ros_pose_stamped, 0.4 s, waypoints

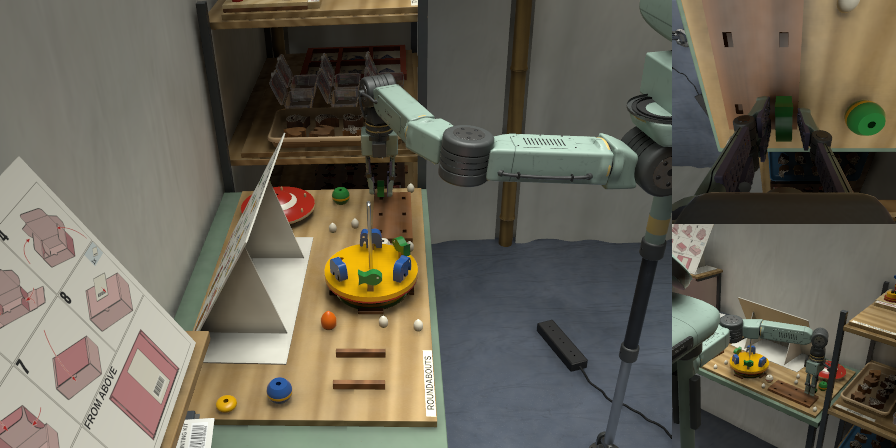R 690 -375 64, 0 0 -100, 98 -19 0, 29. Base. Camera 935 1151 916, -7 -85 -53, -99 12 -6
pose: {position: {x: 0.6901, y: -0.3752, z: 0.0638}, orientation: {x: 0.771, y: 0.637, z: -0.001, w: 0.002}}
gripper: {position: 0.0295}
base: {forward: 0.0000, left: 0.0000, turn_left: 0.000}

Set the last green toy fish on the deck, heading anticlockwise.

gripper: {position: 0.0075}
base: {forward: 0.0000, left: 0.0001, turn_left: 0.000}
